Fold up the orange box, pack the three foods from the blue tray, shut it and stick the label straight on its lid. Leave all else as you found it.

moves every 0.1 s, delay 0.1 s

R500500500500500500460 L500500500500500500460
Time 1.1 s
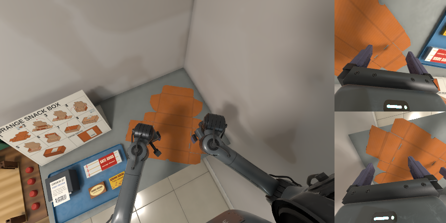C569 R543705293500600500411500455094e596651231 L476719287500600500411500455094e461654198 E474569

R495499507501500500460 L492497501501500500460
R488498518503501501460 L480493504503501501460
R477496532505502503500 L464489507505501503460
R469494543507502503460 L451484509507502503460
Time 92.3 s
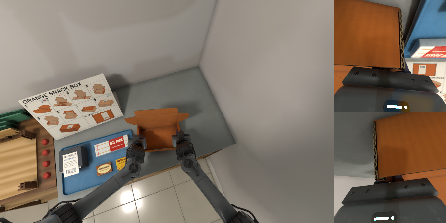C568 R516743311493577564400500490020e558654209 L456744305487579560401492489027e417655213 E512568

hold
hold
R501501500501500499500
R504502501502500495500
R507503501503500492500
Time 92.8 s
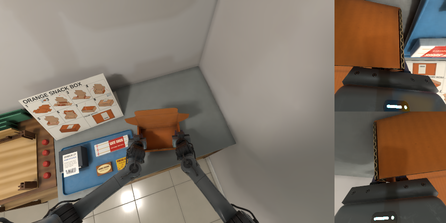C568 R516743311495576564400501490026e558654209 L456744305487578561401492489027e418655213 E512568

R506507502503500493500
R505513503501500496500
R503516503501500498500
R503518504
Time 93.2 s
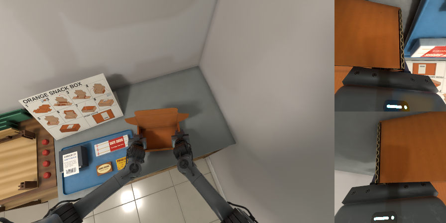C568 R517744312501576565401509490026e556654211 L456744306486578561401492489027e418655213 E512568

R503518501 L497507501503501501500
hold
hold
R502515502
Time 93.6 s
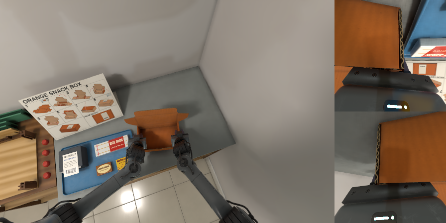C568 R517744312501578563401509490026e555654212 L456744306487578561401492489027e417654213 E512568

R502508501504500502500e501499503
R501500500503500505507e508500497 L497506500503500501507
R500497499503500505500 L499503500502500499500
R499496498502500504514 L501500499500500496513
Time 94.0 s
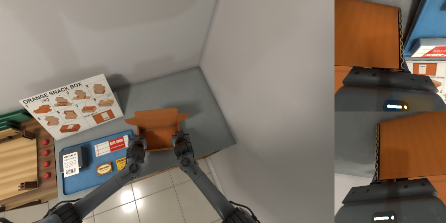C568 R517743312498578562401505490026e557654211 L456744305487579561401492489027e418654213 E512568

R497496497500500503500 L503496499500500495500
R496496497499500503500 L504493499500500495500
R498497499 L503495500500500497500
hold
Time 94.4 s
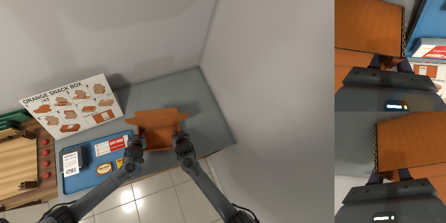C568 R516742310494579561400500491040e559654209 L457742305493580559401499489040e415654211 E512568

hold
hold
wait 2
R500496499497500500500 L501492498495500499500
R500491498493499500500 L501483495488499498500
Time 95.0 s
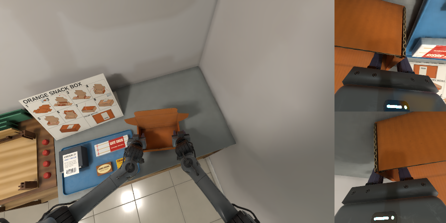C568 R516742310494579561400500490040e559654209 L457742305493581558401499489040e415654211 E512568

R500486497489499499500 L501473492482499498500
R501482496486499498500 L502466489478501498507
R501479495485499498500 L498466487478505498500
R501478494485500499500 L493471488480509500523
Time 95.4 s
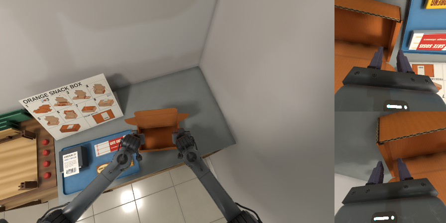C568 R516734309495589546401500489040e560654209 L458728301497594534400500490040e414653208 E512568

R501478492485500499500 L484485489486517502500
R502478492486499498500 L478498493493524502527
R508480494490495499500 L475504493495526502500
R516483497494491500497 L476505494496526503507
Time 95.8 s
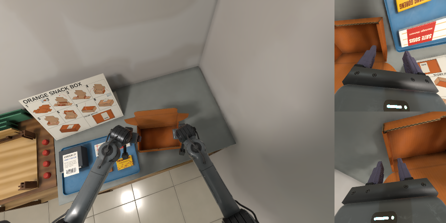C568 R517724306496596526401500487040e557654210 L450723297501599517402498519075e422654203 E512568

R523487499498487500500 L476506495496526503500
R523490501501486500500 L474507496496526502500
R524492502502486501500 L473507496497525502500
R525492502502485501496 L472508495497525502500
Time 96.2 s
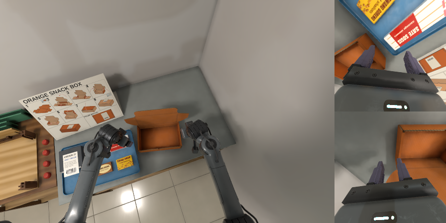C568 R527718306492597523405499468037e557655208 L439726294503599510418497557082e426655202 E512568

R525492501502485501500 L471508495496526503500
R525491502502485501500 L471509495496526503500
R525492502502485501500 L471509496496526502500
R523492501503486501497 L472511496496524502500
